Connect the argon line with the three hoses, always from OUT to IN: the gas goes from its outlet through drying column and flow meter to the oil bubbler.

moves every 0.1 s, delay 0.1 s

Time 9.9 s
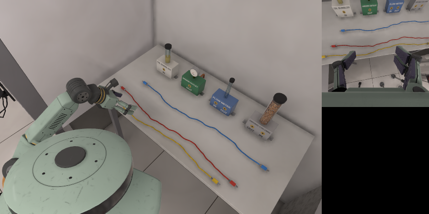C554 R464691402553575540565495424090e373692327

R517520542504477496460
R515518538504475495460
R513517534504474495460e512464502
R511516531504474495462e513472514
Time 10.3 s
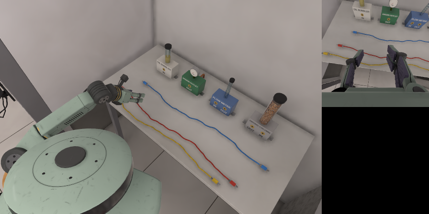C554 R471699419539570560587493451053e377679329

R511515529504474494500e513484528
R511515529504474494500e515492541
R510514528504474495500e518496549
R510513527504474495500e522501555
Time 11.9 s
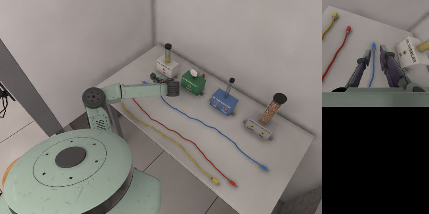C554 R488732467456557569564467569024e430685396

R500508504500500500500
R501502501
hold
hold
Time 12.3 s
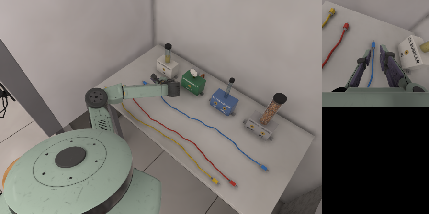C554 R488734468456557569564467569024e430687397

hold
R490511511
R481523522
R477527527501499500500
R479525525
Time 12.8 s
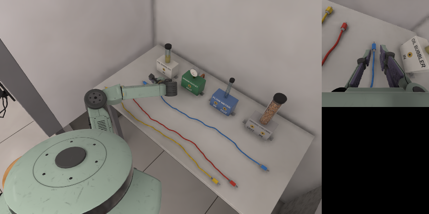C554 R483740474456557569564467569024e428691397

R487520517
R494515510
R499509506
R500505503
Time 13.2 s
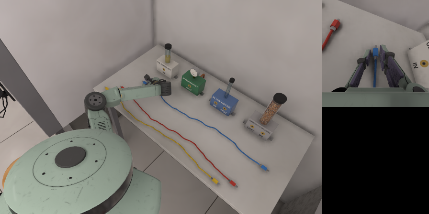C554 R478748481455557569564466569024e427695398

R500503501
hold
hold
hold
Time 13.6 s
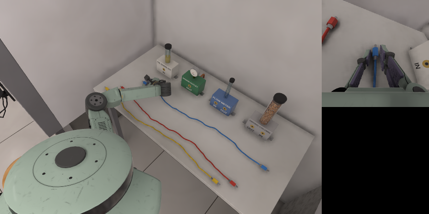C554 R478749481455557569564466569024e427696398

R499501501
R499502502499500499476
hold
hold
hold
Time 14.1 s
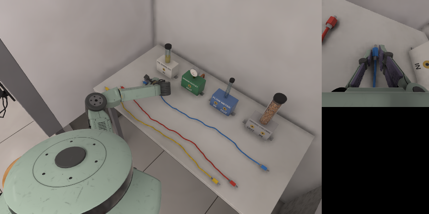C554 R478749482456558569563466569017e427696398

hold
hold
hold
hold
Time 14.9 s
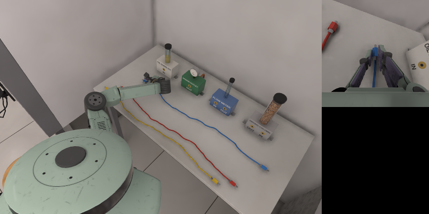C554 R478741482458558570566466567016e425692396

R509452498500519500500
R511448497500525500500e472472476
R513451496500527500500
R515457495500527500500e471497480
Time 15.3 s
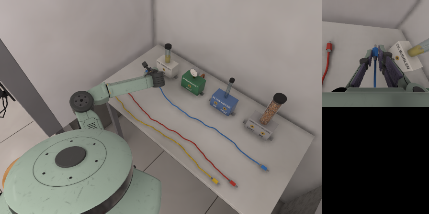C554 R483720480484558580585467541016e415681387

R517460495500528499500e472510484
R517463494500528499500e477508486
R521465491500529500500
R525468488500528500500
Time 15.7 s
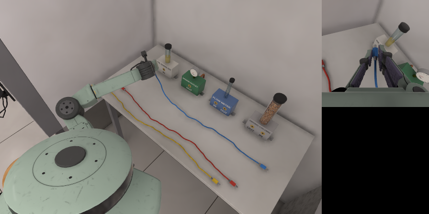C554 R491703477518558579594467502016e405683381

R529475486500527499500
R534482483500528499500
R539492480500528500500
R543504477499528500500
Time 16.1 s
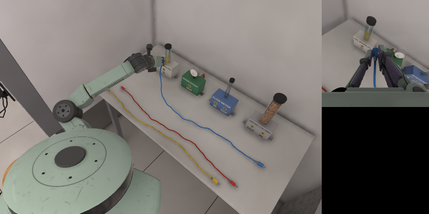C554 R506695469548558565588467464015e404687382

R544520477499527499500
R542534478500524499500
R534547483500514500500
R528556487499506500500
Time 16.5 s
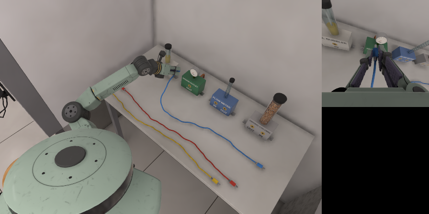C554 R523709460567559546571467438015e408700388

R520556493
R514555497
R510547501
R508538504
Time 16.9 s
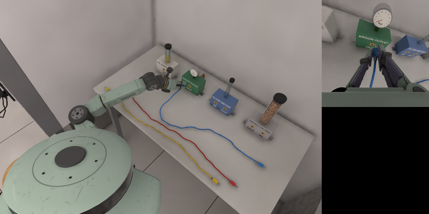C554 R530732459568559545570466437015e410711390

R507527506
R506517507
R503508504
R501503501
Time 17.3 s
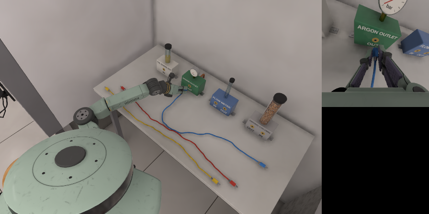C554 R533741461568559545570466437015e412716391

R500500500
hold
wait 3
R501498503501500500500
R503497505
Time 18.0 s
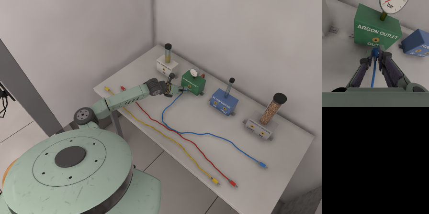C554 R533740462567559545571467437015e413716392

R504497505
R505499505
R506500508
R507500509
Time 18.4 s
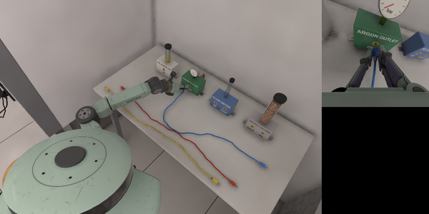C554 R535740465567558545571467437015e416715393

R506500505
hold
R505500505502500498500
hold
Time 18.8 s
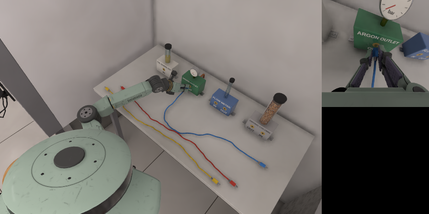C554 R535740465567560544571467437015e416715394

hold
R501499501501500500500
R498499498500500500500
R498500497500500500500
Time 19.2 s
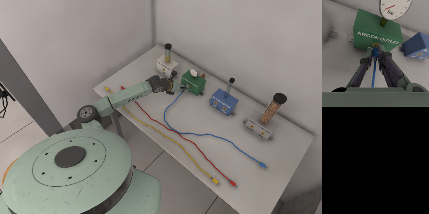C554 R535740464567560544571467437015e416714394

R499501498
R504501502
R507501506
R505500506
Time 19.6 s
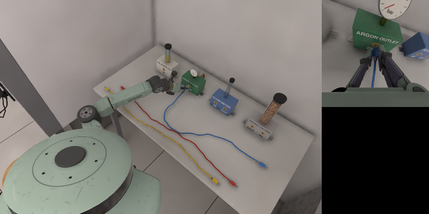C554 R536740465567560544571467437015e417715394

hold
hold
R503499503
R505499505502499498500
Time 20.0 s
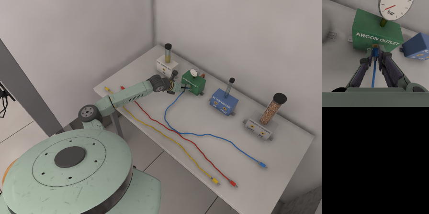C554 R537740466567560544571467437015e418714395

R506499506
R506498506502500498500
R507498507
R507498507503499497500
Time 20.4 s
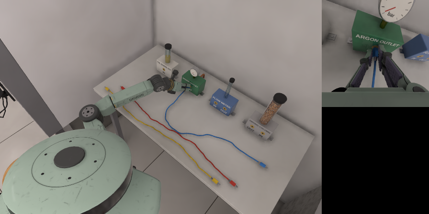C554 R537740466567560544570467437015e419715395

hold
hold
R503500502500500500500
R501500500499501501500
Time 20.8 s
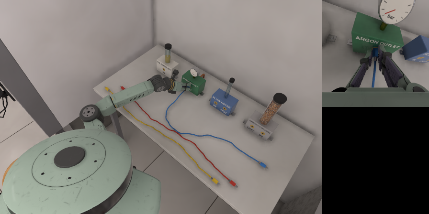C554 R538740467567559545571467437015e419715395

R500501499
hold
R500501498
R500501498499500501500
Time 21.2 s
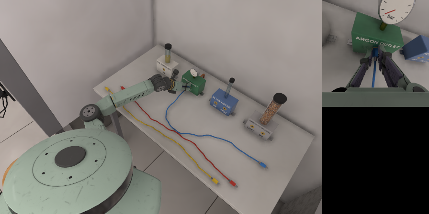C554 R538740467567559545571468437015e419715395

hold
hold
hold
Re498487500
Re498472499
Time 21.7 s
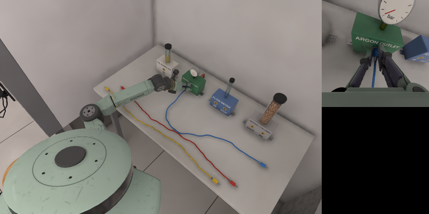C554 R538740467567560545571468437015e419712395

Re499465498
Re500465497
Re502468497
R499501499e503471497
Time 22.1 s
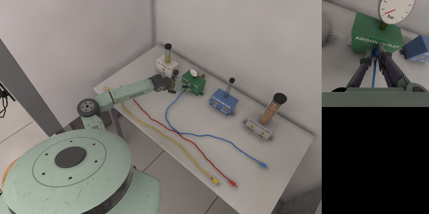C554 R538740467567559544571467437015e419698394

Re502483498
hold
hold
R499500499500500500510
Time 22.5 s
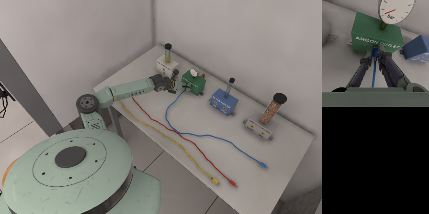C554 R538740467567560544571468437015e420694394

R499498499
R496491497
R493483491
R495477479501501500500
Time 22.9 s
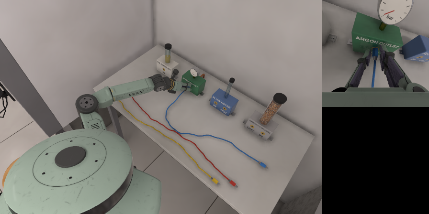C554 R537737466567560545571467437025e418692392

R501475466500504500500
R512479454500510500500
R521485446500516500500
R528491445499520500500
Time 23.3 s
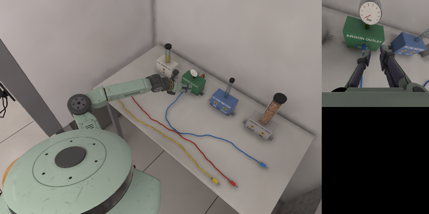C554 R539728449571559538564468430025e413688388

R532494444499523500500
R534497444499526500500
R535499447499527499500
R536500450500527499500
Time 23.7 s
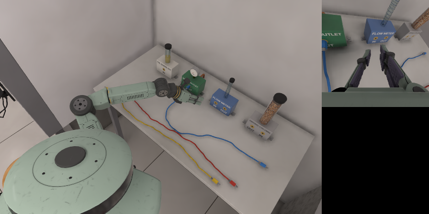C554 R553725425580560511536468413025e419697394

R537500450500528499500
R537501451499528499500
R537502455499527500500
R540502455500528500500
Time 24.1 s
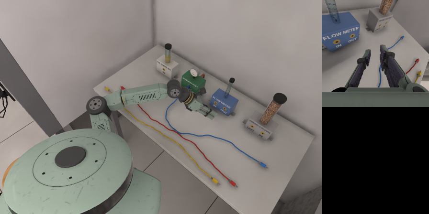C554 R569725404578559478498467406025e437708402

R543502456500528499500
R545503458499526499500
R547504459499525500500
R548506462500522500500
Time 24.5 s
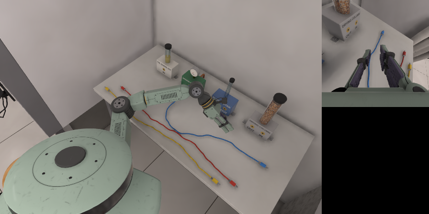C554 R588727385562558448459467415025e467713405

R550508465500520499500
R547512469500515499500
R543517473501510500500
R534522478501505500500
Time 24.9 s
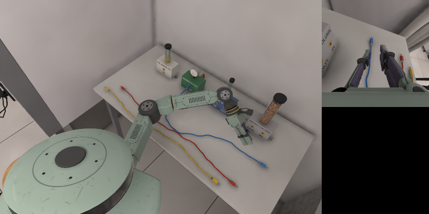C554 R608731370545558432437466430025e496715398

R523525484
R512523491
R505517494
R502510497
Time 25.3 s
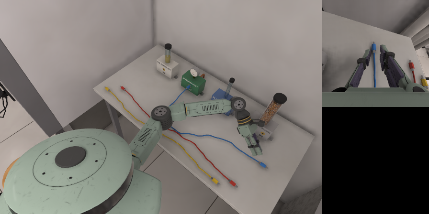C554 R617741363543558431435467431025e502719395

hold
hold
hold
R500500500
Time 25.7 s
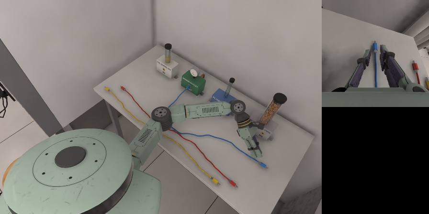C554 R618742363544558431436467431025e502719395

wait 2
R509506489499497500500
R517512479499495500500
R514515481
R505513490500498499500
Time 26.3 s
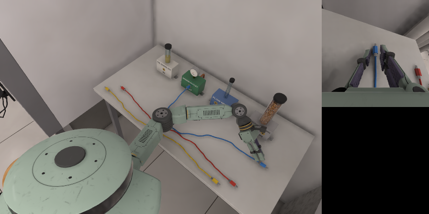C554 R622746357546558433438466429025e504721394

R501509495500499499500
R500506497
hold
hold
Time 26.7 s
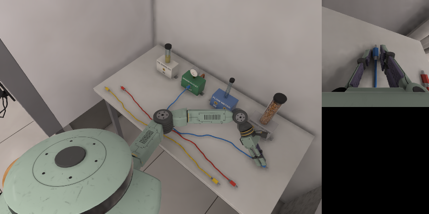C554 R623749355548557433439467428025e504723394

hold
R500501499500500500475
hold
R500501500
hold
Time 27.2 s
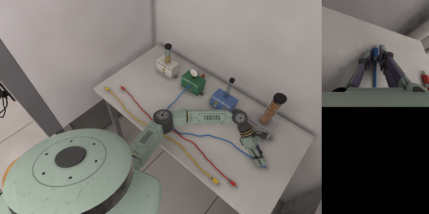C554 R623749355548557433439467428017e504723394

hold
hold
hold
hold
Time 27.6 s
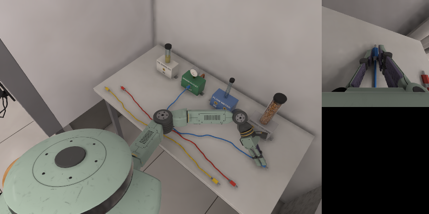C554 R623749355548557433439467428016e504723394

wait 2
R500492500
R500483501500499500500
R500473503500493500500
R500467506500487500500
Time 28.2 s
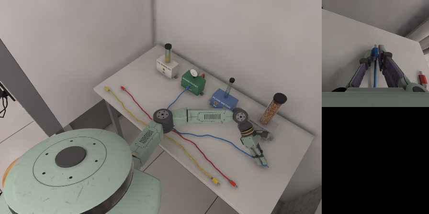C554 R623745355549557434440467427016e502719395

R499466509500481500500
R499468511500476500500
R499471511500474500500
R499472512500474500500e476444503
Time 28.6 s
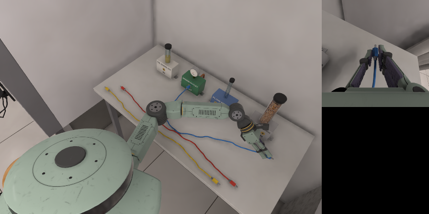C554 R623730359567558453466467412016e492704400

R498475513500474500500e479437496
R496477514500474500500e484439490
R495478515499474500500e488451488
R494482516499475501500e493467489
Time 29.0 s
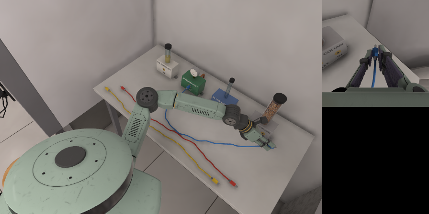C554 R622719365580557482502467406016e484679397

R493493518500474501500e497484494
R492504519500473500500e502502500
R494516516500473500500e512520505
R497525512500474500500e522530505
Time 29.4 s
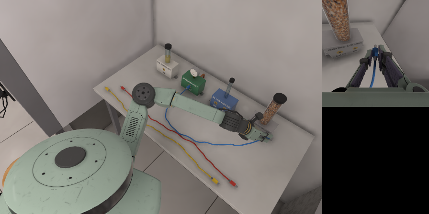C554 R618718373580558514538467414016e485679396

R499531509500475500500e528524499
R500534508500477500500
R503533507500484500500
R505531508500491501500
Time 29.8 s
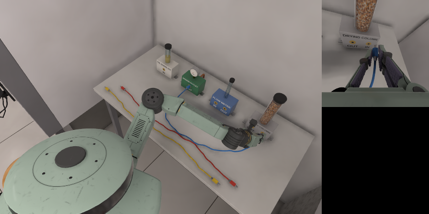C554 R618731377572557540565467432016e496688395

R506525509500496501500
R507517508
R505507504
R501502501
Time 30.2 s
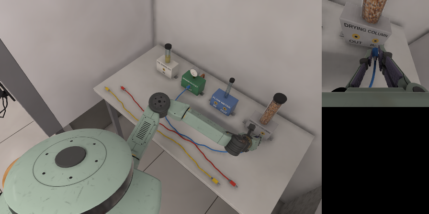C554 R621740380569558544569467435016e499693395

hold
hold
hold
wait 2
R504500503500497499500
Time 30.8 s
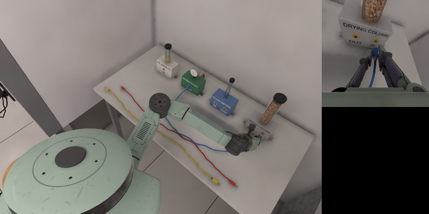C554 R621740380569558544569467435016e499693395

R507500506500495499500
R509500508
R508500509
R505500507
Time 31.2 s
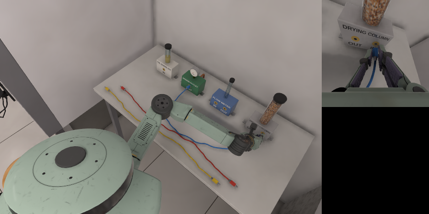C554 R624740383567557547571467438015e502694394

Re500496499
hold
hold
R503500505
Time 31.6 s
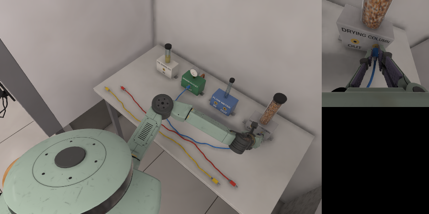C554 R624740384567558546571467438015e502693394

R504500508501499499500
R505500510502498498500
R504500511
R505500513502498498500
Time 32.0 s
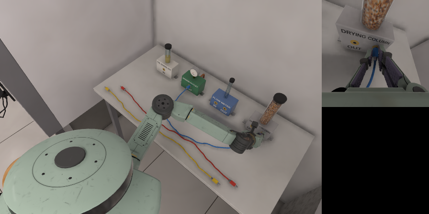C554 R625740385567557547571466438015e503693393

R505500514
hold
hold
R501501506501499500500
R501501502500500501500
